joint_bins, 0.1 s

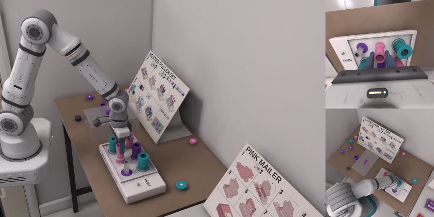R joints 15 16 126 0 38 -29, 454 -101 117, 1 0 -100, -25 97 0, 31. Torso joints 524. Base. Camera 349 -1252 1085, 19 81 -56, 98 -19 5

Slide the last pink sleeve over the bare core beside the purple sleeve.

128 131 129 128 124 128 0 128 128 128 128
